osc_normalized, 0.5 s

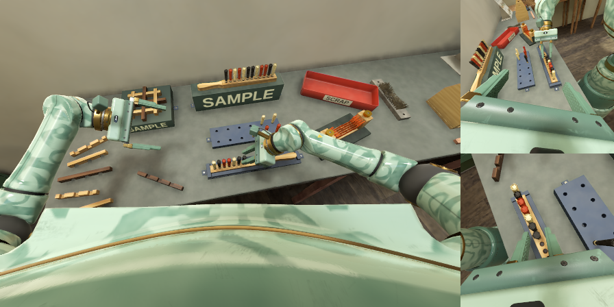R 364 -61 87, 7 59 -80, 100 -8 3, 30. L 391 208 241, 7 -89 -44, -92 11 -38, 110. Camera 85 -1 678, 45 -1 -90, -1 -100 0

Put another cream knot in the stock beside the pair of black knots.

[0.387, -0.184, 0.187, -0.002, -0.003, -0.255, 0.45, 0.000, 0.000, 0.000, 0.000, 0.000, 0.000, -1.00]
